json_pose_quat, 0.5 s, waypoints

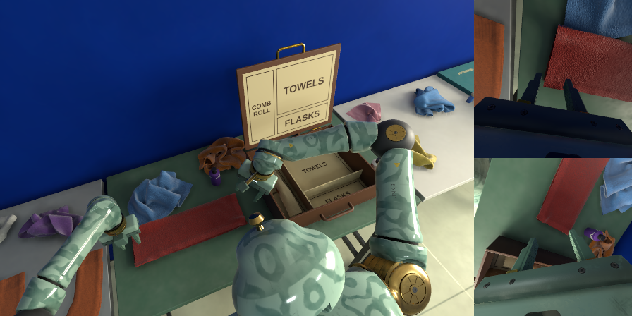R 505 -82 186, 17 26 -95, 73 62 30, 59. L 543 326 83, 1 -1 -100, 1 -100 1, 41. Base. Camera 48 104 924, 62 -21 -75, -37 -93 -5
{"right": {"position": [0.505, -0.082, 0.186], "rotation": [0.027, 0.409, 0.899, 0.155], "gripper": 0.059}, "left": {"position": [0.543, 0.326, 0.083], "rotation": [0.003, 1.000, 0.004, 0.004], "gripper": 0.041}, "base": [0.000, 0.000, 0.000]}

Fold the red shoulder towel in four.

{"left": {"position": [0.553, 0.326, 0.018], "rotation": [0.042, 0.999, 0.004, 0.000]}}
